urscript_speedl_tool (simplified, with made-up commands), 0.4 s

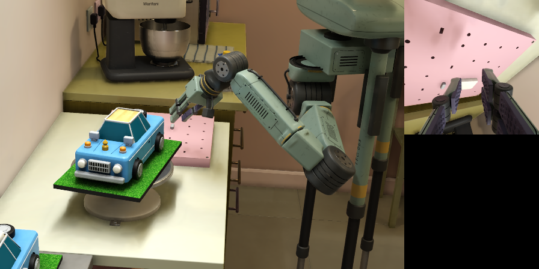R -29 672 1761, -51 73 45, -85 -34 -40, 27. Base. Camera 1662, 2 38 92, 100 -5 0

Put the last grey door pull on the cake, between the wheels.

speedl(in_tool([-0.114, -0.049, 0.110, 0.42, 0.49, 0.30]), a=5)
rq_move(198)
set_base([0.000, 0.000, 0.000])
